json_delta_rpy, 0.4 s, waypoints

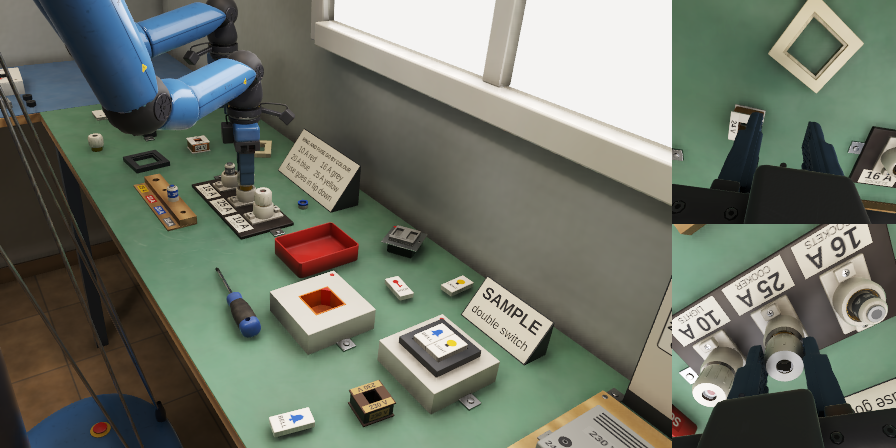R 455 59 71, -1 0 -100, 30 95 0, 34. L 534 337 122, 0 0 -100, -1 -100 0, 38. Base. Camera -29 -1013 635, 48 72 -50, 84 -54 4

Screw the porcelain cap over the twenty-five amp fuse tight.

{"right": {"position": {"x": 0.5, "y": -1.3, "z": -1.3}, "rotation": {"roll": 0.0, "pitch": 0.0, "yaw": -51.8}, "grip": 0.00}, "left": {"position": {"x": 0.4, "y": -0.3, "z": 0.0}}, "base": {"forward": 0.0, "left": -0.1, "turn_left": 0.0}}
